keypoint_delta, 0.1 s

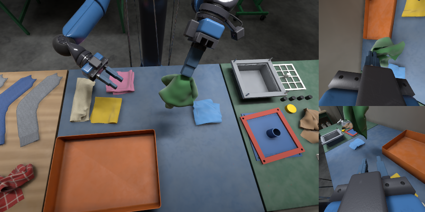R -141 499 308, 81 37 -44, -48 -1 -88, 29. L 95 321 239, -31 73 -62, 1 65 76, 2. Base. Camera 704, 5 92 39, 100 -6 0

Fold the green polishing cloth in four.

R500500500 L498501503497496498497502504 B500500500
